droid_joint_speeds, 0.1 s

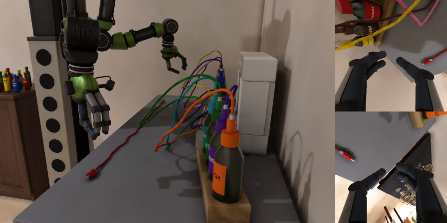R joints 63 -19 121 -7 -108 -27, 234 -498 167, 38 -37 -85, 69 -49 52, 23, tips 0 -20 146, 12 19 147, -12 20 146. L joints 18 -20 128 -7 -114 5, 366 352 207, 47 34 -81, -78 -28 -57, 22, tips 0 20 145, 12 -19 147, -12 -19 146. Torso joints 764. Base. Camera 483 -1061 396, -13 95 -29, 99 13 0

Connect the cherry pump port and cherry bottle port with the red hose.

[-0.14, -0.01, -0.29, -0.36, 0.05, -0.34, 0.82, 0.000, 0.000, 0.000, 0.000, 0.000, 0.000, 0.000, 0.000, 0.000, 0.40, 0.03, -0.42, -0.28, 0.05, -0.95, 0.82, 0.000, 0.000, 0.000, 0.000, 0.000, 0.000, 0.000, 0.000, 0.000, 0.000, 0.000, 0.000, 0.00]
